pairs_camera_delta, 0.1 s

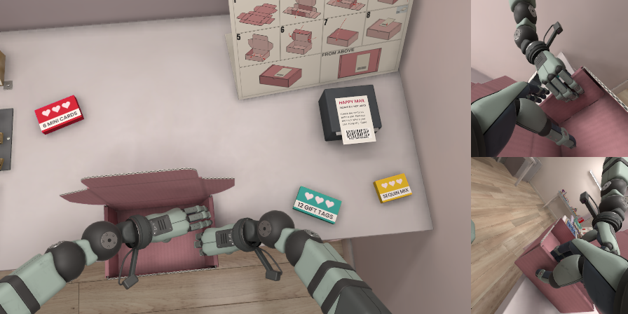R -49 201 918, -18 27 95, -98 7 -20, 14, tips 16 27 104, 17 53 106, 3 53 105, -10 53 102. L -104 154 895, 25 16 95, -91 38 18, 81, tips 13 11 103, 18 -89 104, 3 -90 106, -11 -90 103. Base. Camera 1785, 1 -26 -97

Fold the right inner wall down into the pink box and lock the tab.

R: position x=+3 y=+4 z=+9 rotation rx=-0.6 ry=+0.7 rz=+0.1 grip=-14 thumb thumb_x=+1 thumb_y=+14 thumb_z=-5 index index_x=+0 index_y=-10 index_z=-3 middle middle_x=+0 middle_y=-5 middle_z=-1 ring ring_x=+0 ring_y=-1 ring_z=+0 | L: position x=+0 y=+3 z=+14 rotation rx=-0.1 ry=+0.0 rz=+0.0 thumb thumb_x=+0 thumb_y=+0 thumb_z=+0 index index_x=+0 index_y=+0 index_z=+0 middle middle_x=+1 middle_y=+0 middle_z=+0 ring ring_x=+0 ring_y=+0 ring_z=+0 | base forward=+0 left=+0 turn_left=+0.0
